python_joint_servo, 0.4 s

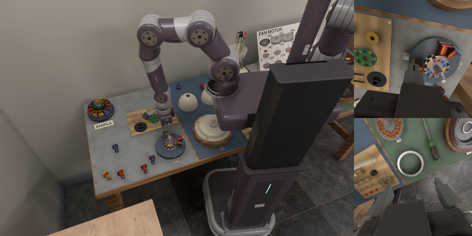R joints 40 -4 40 126 0 17 -40, 233 -333 247, 0 0 -100, 0 -100 0, 94. L joints 79 34 48 108 -1 -10 -153, 106 424 75, 0 0 -100, -97 -26 0, 2. Torso joints 812. Base. Camera -665 403 967, 68 -3 -73, -8 -100 -3
right.servo_j([0.697, -0.066, 0.705, 2.201, 0.000, 0.303, -0.697])
right.gripper.move(0.094)
left.servo_j([1.379, 0.600, 0.835, 1.884, -0.014, -0.181, -2.674])
left.gripper.move(0.002)
torso.move(0.812)
base.move(0.000, 0.000, 0.000)

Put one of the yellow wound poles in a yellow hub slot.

left.servo_j([1.382, 0.620, 0.839, 1.867, -0.024, -0.186, -2.662])
left.gripper.move(0.000)
